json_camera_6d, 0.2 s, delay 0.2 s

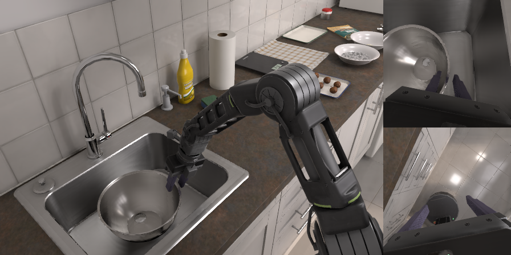R 685 -17 945, 5 81 59, 100 -6 0, 110. L -53 187 1080, -27 68 68, 83 -19 52, 36. Camera 1645, -5 -80 -59
{"right": {"position": [0.685, -0.017, 0.945], "rotation": [-0.034, -0.590, 0.807, 0.998, -0.058, 0.000], "gripper": 0.110}, "left": {"position": [-0.053, 0.187, 1.080], "rotation": [-0.485, -0.705, 0.517, 0.832, -0.192, 0.520], "gripper": 0.036}}

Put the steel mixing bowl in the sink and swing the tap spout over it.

{"right": {"position": [0.686, -0.017, 0.944], "rotation": [-0.035, -0.591, 0.806, 0.998, -0.057, 0.001], "gripper": 0.110}, "left": {"position": [-0.040, 0.114, 1.028], "rotation": [-0.540, -0.736, 0.408, 0.771, -0.238, 0.591], "gripper": 0.060}}
